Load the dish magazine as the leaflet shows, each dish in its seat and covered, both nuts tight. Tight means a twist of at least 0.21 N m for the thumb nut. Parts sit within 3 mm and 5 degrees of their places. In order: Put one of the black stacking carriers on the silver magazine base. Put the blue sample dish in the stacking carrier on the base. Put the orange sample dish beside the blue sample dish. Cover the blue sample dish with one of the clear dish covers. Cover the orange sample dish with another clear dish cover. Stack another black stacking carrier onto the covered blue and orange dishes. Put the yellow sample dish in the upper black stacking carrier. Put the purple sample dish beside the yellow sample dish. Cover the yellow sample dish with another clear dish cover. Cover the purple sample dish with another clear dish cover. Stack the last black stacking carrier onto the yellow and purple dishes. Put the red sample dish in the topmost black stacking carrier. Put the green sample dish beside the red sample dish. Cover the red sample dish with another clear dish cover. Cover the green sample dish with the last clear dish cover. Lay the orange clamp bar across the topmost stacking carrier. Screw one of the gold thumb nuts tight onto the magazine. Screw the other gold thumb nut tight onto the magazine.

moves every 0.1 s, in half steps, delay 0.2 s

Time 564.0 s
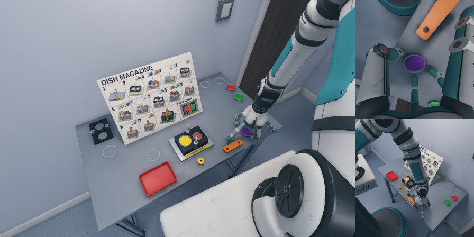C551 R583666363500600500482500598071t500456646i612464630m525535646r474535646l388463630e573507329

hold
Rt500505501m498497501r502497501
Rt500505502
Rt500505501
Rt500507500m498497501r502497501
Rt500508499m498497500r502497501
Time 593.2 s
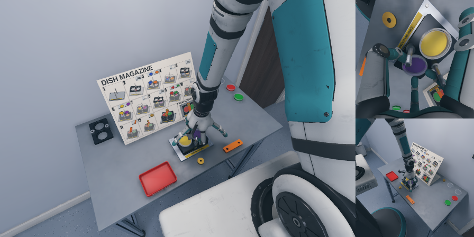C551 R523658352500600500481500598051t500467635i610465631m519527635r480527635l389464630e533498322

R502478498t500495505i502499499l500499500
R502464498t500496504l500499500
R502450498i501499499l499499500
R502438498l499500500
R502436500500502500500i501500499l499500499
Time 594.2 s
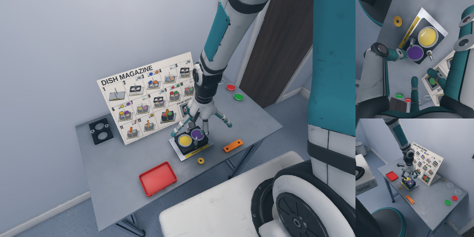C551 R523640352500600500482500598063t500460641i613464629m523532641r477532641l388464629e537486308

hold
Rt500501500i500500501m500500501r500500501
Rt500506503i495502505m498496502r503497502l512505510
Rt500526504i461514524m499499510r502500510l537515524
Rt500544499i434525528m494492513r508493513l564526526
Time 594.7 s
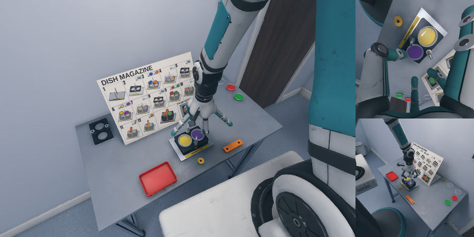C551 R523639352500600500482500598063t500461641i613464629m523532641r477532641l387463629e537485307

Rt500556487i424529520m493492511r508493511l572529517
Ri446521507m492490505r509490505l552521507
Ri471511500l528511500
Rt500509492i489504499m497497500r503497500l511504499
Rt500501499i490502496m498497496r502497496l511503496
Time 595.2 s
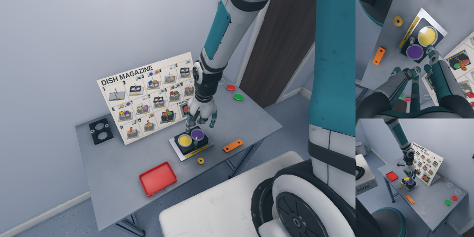C551 R523639352500600500482500598037t500517637i541491657m518525656r483527656l458493657e537485307

Rt500491507i488501485m497495485r503494485l512500484
Rt500486510i490499466m498496467r501495467l508497466
Rt500483511i502496458m503503459r495502459l498494458
Rt500485510i507496469m504507468r496506467l492494468
Rt500487509i509496484
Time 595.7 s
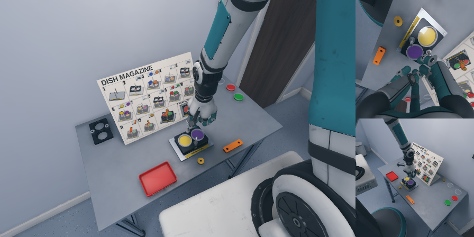C551 R523639352500600500482500598023t500520635i519497648m511516647r490517647l480498648e537485307

Rt500492505i505498495
Rt500494503i503499497m501502498r499502498l498499498
hold
Rt500495502
Rt500495502
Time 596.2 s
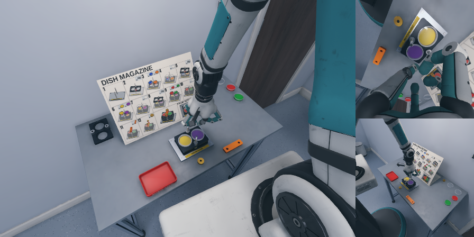C551 R523639352500600500482500598021t500502646i525492609m515522609r485521609l475492609e537485307

Rt500495502
Rt500496501
Rt500495501
Rt500495502
Rt500493502
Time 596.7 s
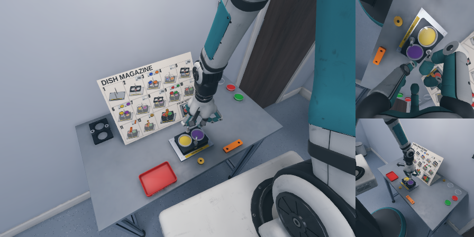C551 R523639352500600500482500598023t500495649i525492608m516522609r484522608l474491608e537485307

Rt500492502
Rt500493502
Rt500491503
Rt500490503
Rt500491502
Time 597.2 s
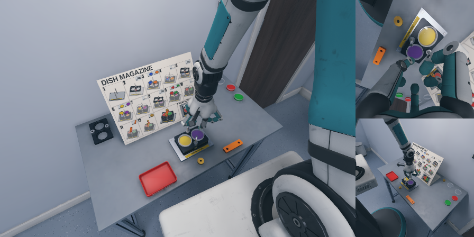C551 R523639352500600500482500598030t500485651i525492608m516522609r484522608l474491608e537485307

R500500498t500492502
R485500496500494502500t500492501
R469502492500486502500t500491501
R444508487500476500500t500492501
R421512481500468500500t500490501
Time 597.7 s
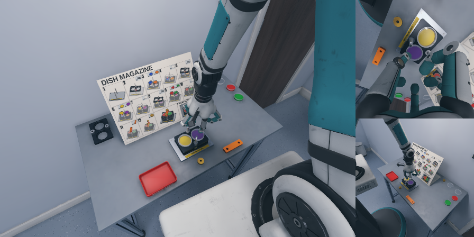C551 R522639352500600500480500598039t500472655i525492608m516522609r484522608l474491608e536485307

R400512476500460500500t500490501
R388514473500454500500t500491501
R384516472500452502500t500491500
R384516474500452502500t500491500
R384514474498452502500t500492500
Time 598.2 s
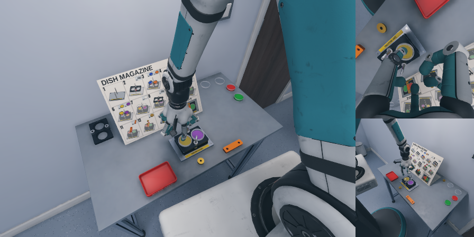C551 R498642347501600500449500586048t500458656i525492608m516522609r484522608l474491608e523489306

R384514474498452502500t500491499
R386516473500452502500t500492499
R386516473500452502500t500492499
R382514476500452502500t500490499
R383514480500452502500t500490499
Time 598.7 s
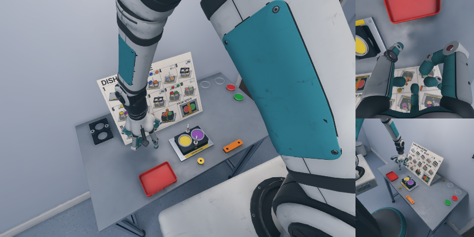C551 R466647339501600500416501554057t500444656i525492608m516522609r484522608l474491608e505497303

R383516486498452502500t500491498
R382516492498452502500t500492498
R383514500500452502500t500493498
R384514510500452502500t500491498
R392514523500456502500t500491497
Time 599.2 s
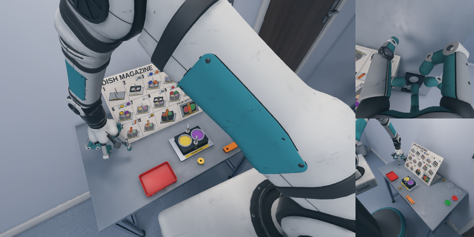C551 R432652335501600500401501511066t500431654i525492608m516522609r484522608l474491608e488511300

R401512534500460502500t500492497
R416510536500466502500t500492497
R427508533500472502500t500491496
R439506529500476502500t500492497
R458508521502482502500
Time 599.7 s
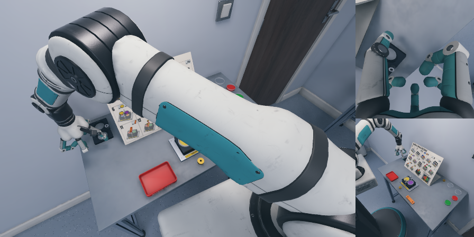C551 R403656342501600499404501470075t500418650i525492608m516522609r484522608l474491608e477536301

R475508513502490504500
R489502507
hold
hold
R504498498500500500500
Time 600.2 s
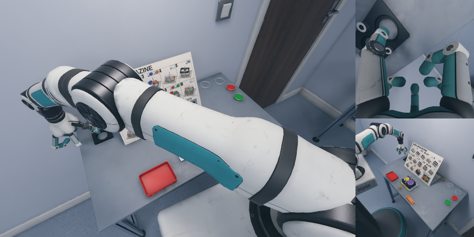C551 R392659347500600500410500457080t500411647i525492608m516522609r484522608l474491608e474553302

hold
R504500498
R504508500
R504520500
R504528498
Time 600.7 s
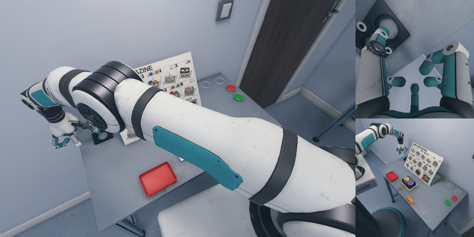C551 R392659347500600500410500457080t500410647i525492608m516522609r484522608l474491608e474553302

R504530498
R504526498
R502514498
R501504488
R498498480
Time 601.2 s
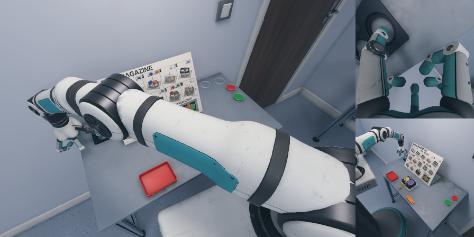C551 R392667347500600500410500457080t500410647i525492608m516522609r484522608l474491608e474560302

R497496474
R494496470
R494498466t500499500
R494498466
R494498466t500499500
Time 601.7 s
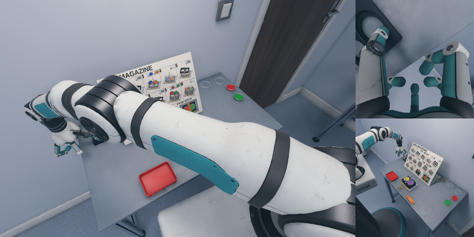C551 R391667342500600500410500457080t500410647i525492608m516522609r484522608l474491608e473559300

R495494472
R500482486
R508470501500502500500
R522464512500508500500t500502500
R532464516500512502500
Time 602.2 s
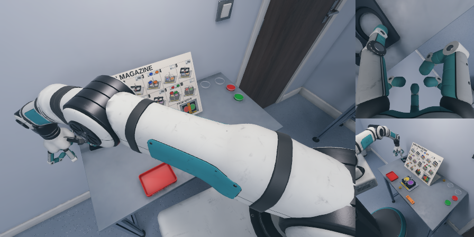C551 R389666335500600500410500457082t500407646i525492608m516522609r484522608l474491608e471555297

R532476516500512502500
R525488511500510500500t500501500
R515496504
hold
hold
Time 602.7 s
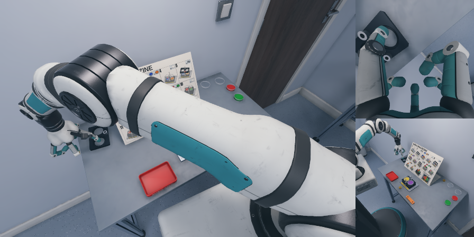C551 R395660338500600500406500465080t500410646i525492608m516522609r484522608l474491608e474544299

hold
hold
hold
R502494500
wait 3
Ri501499502m500500501r500500501l499500502
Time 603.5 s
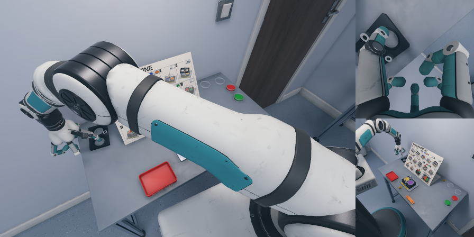C551 R395659339500600500406500466080t500410646i525492608m516522609r484522608l474491608e474543299

Ri510497518m503504515r497504515l491497518
Ri537488535m515520534r485520534l462488535
Ri569478528m530541536r470541536l433479529
Ri569478510m531543523r469543523l428477506
Ri552483489r478530507l446482487
Ri526491486m511515499r490514500
Ri512496491m505507498r495507498
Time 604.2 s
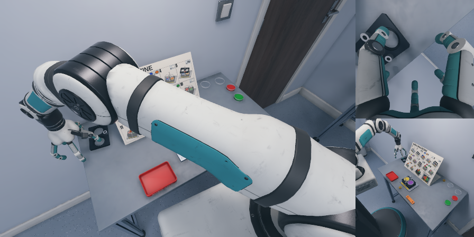C551 R395659339500600500406500466137t500410646i586472645m541557648r459557648l415473644e474543299

Ri506498495r497504499l497499497
hold
hold
Rt500505500m499497500r502497500
Rt500509500m496495500r504494500
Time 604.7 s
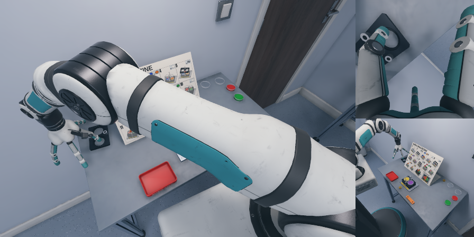C551 R395659339500600500406500466158t500410646i612464630m552573646r447573646l388463630e474543299

Rt500511500m495492500r506492500
Rt500511500m494492500r506492500
Rt500508500m494491500r506492500
Rt500506500m494491500r506491500
Rt500504500m493491500r507491500
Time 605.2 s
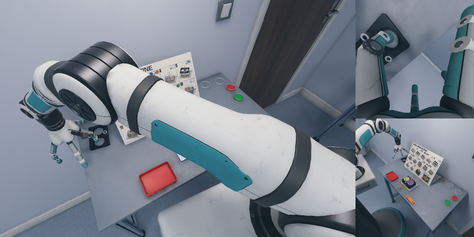C551 R395659339500600500406500466139t500424647i613463629m546563647r454563647l387463629e474543299

Rt500505500m494492500r506492500
Rt500506500m497496500r503496500
Rt500507500m498497500r502497500
Rt500499500m498497500r502497500l501500501
Rm499500500r500499500l499500500
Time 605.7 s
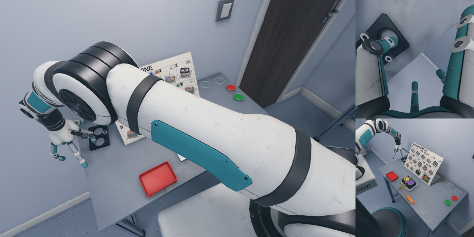C551 R395659339500600500406500466116t500432647i613463629m538553647r462553647l387463629e474543299

Rt500499500m500499500r500499500
Rt500505500
Rt500506500m498497500r503497500l501501501
Rt500502500m500501500r500501500l500500499
Rt500501500m500501500r500501500l498499498
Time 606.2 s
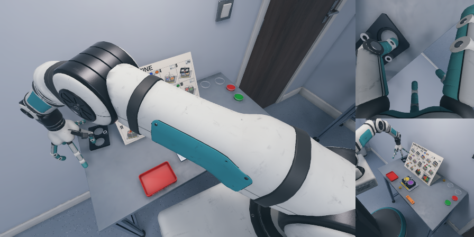C551 R395659339500600500406500466112t500434647i613463629m538551647r463551647l388464630e474543299

hold
Rl497499497
R506498501
R513496510
R521496526
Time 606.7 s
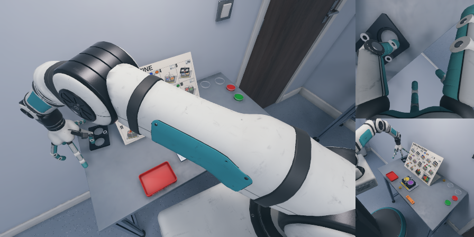C551 R395659339500600500406500466111t500436647i613463629m537551647r463551647l387463629e474543299

R533496542
R543496555
R546494561
R541494554
R531500537
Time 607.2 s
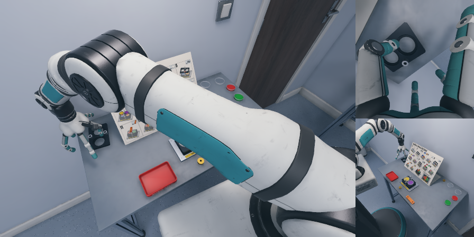C551 R403659350500600500406500466111t500436647i613463629m537551647r463551647l387463629e477541304

R519502520
R509502507
R504498502500500500500
hold
hold
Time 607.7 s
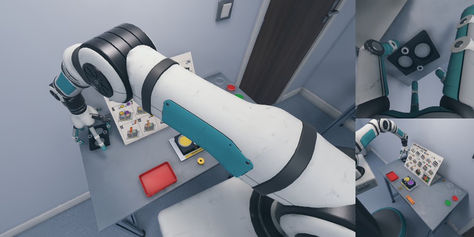C551 R408659357500600500406500466111t500436647i613463629m537551647r463551647l387463629e480541309

R502508500500502500500
R502520500500504500500
R502530500
R502532500500502500500
R502526500
R502514500
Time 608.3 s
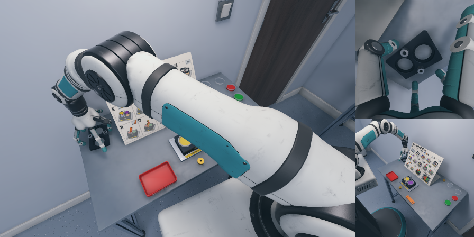C551 R408664357500600500406500467111t500436647i613463629m537551647r463551647l387463629e479545309

R504506498
hold
hold
hold
Rt500503500m498497500r502497500
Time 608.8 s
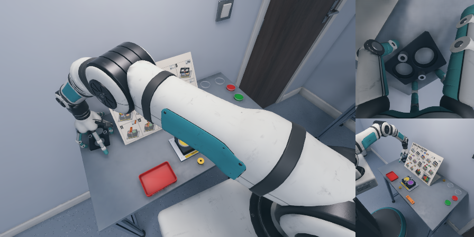C551 R408668357500600500405500468111t500436647i613463629m537551647r463551647l387463629e479549309

Rt500506500m496494500r504494500
R502498500t500509500m494492500r506492500
R502498500500498500500t500511500m493491500r507491500
Rt500511500m493490500r507490500
Rt500500499m496494500r500499500
Rt500506499i499500501m498496499r502495499l502501502
R504498500500498500500t500514497i496501503m495492498r505491498l506502505
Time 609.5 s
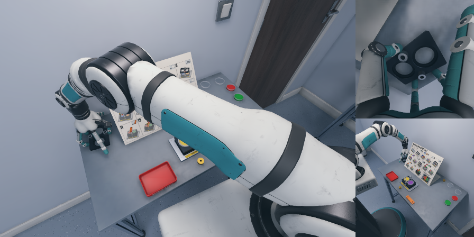C551 R408668357500600500406500467092t500446647i613463629m531543647r469544647l387463629e479549309

Rt500520496i493502506m493488497r508487497
Rl506502505
Rt500519496i494502505m493486497r508486497l506502505
R502494498i494502505m493485497l506502505
R502484498i494502505m494485497l506502504
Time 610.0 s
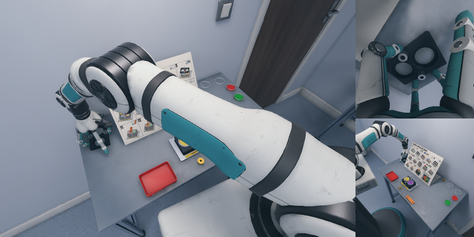C551 R408668357500600500406500466090t500446646i606465635m529543646r470543646l393465634e479549309

R502470500i494502504r506486498l506502504
R502462500i497501502l507502504
R504460498500498500500l507502504
R504472498i498501501m495485497l507502504
Rr505485497l507502504
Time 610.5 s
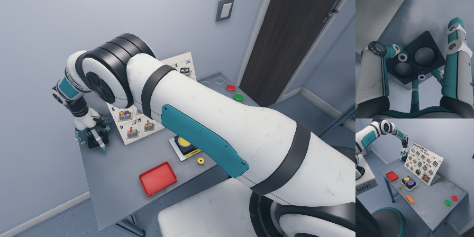C551 R408663357500600500406500466089t500446646i599468641m529542646r471543646l403468641e479545309

R502498500
Ri497501502r504485497
R504494500
R504478498
R504458498m496484497
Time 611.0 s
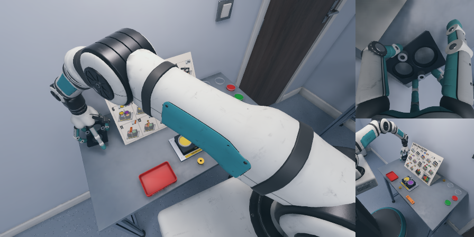C551 R408661357500600500406500465089t500446646i596469642m529542646r470543646l410471645e480543309

R505432493500502500500
R510416485500504500500
R529434452500512500500
R551464417500520500500r503485497
R561482400500524500500
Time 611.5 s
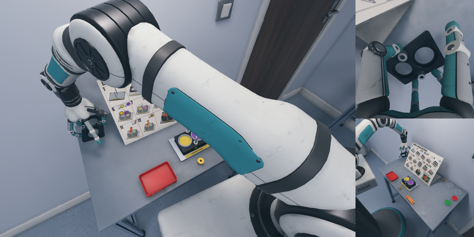C551 R409646355500600500405500468089t500446646i594469643m530542646r470543646l411471645e482531307

R563488402500524500500
R572494413498528498500
R586492425498534498500
R600490448500538500500m497484497
R612490473500542500500r502484497
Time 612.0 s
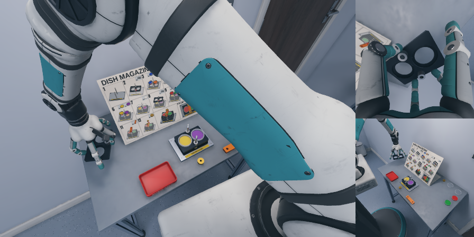C551 R427643330500600500400500493089t500446646i594469643m530542646r470542646l411471645e488508296

R616490496498544498500
R614490512498542498500
R612492525500540500500
R611492535500540498500
R609490539500540498500
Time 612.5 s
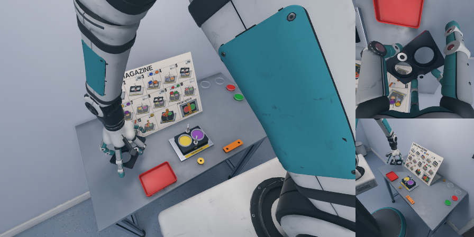C551 R457641326500600500405500532089t500445646i594469643m530541646r470542646l411471645e502494294

R608490541500540500500
R610492541500540498500m498484497r502485498
R610492543500538498500
R608490543500538498500
R606490544500538498500
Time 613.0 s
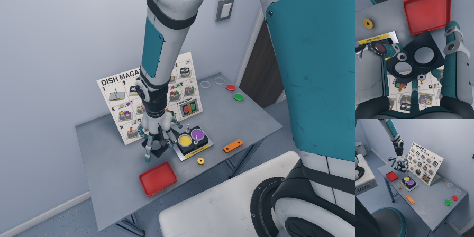C551 R487639338500600500425500566089t500445646i594469643m530541646r470542646l411471645e517487299

R602492540502538498500
R591494535502534498500
R561502525502522500500
R532512514500510500500
R513510505500504498500
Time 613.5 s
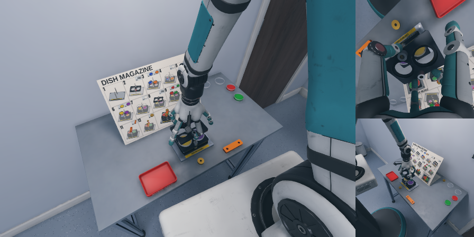C551 R514638348500600500451500587089t500445646i594469643m530541646r470542646l411471645e532485304

Rm499483497r501484497
hold
hold
R502504500
R502510502500498500500
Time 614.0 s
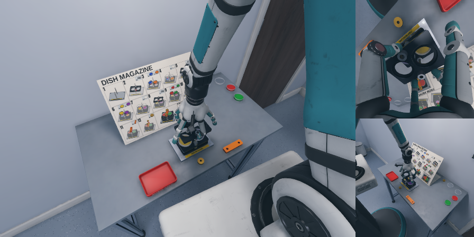C551 R516640350500600500454500589089t500445646i594469643m531541646r470541646l411471645e533486307

R502512502
R502512500
R502516498
R502520498
R502532498
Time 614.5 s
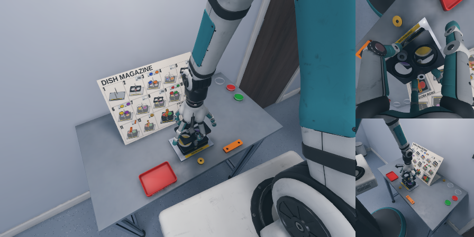C551 R516643350500600500453500588089t500445646i594469643m531541646r470541646l411471645e532488309

R502542498
R502536498
R504520498
R504508498
hold
